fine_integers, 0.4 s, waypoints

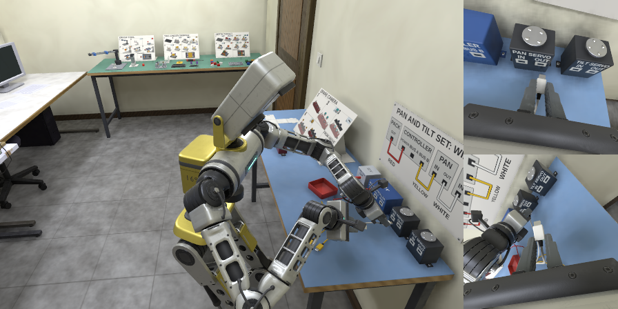R 454 -13 956, 51 62 -59, 18 -75 -64, 16. L 565 152 871, 64 27 -72, 38 -92 0, 16. Base. Camera 379 -784 1627, -34 79 -51, 92 39 -2
45404,-1332,95627,-23060,315,-7300,1590,56526,15229,87126,-27309,-5445,-11058,1590,0,0,0

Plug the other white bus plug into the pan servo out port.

45450,-1307,95653,-23025,349,-7267,0,57034,15521,85943,-26744,-6549,-10864,0,-55,1,-1
